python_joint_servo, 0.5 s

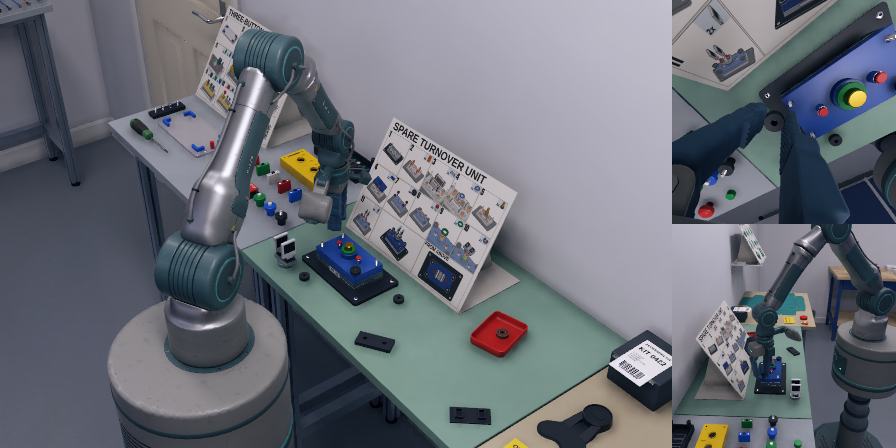R joints -16 39 106 1 35 -101, 545 146 943, 0 1 -100, -90 -44 0, 23. Torso joints 260. Base. Camera -745 -1081 2218, 59 56 -58, 68 -74 -2
arm.servo_j([-0.273, 0.679, 1.854, 0.014, 0.607, -1.766])
arm.gripper.move(0.023)
torso.move(0.260)
base.move(0.000, 0.000, 0.000)

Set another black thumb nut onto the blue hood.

arm.servo_j([-0.232, 0.662, 1.883, -0.006, 0.598, -2.011])
arm.gripper.move(0.000)
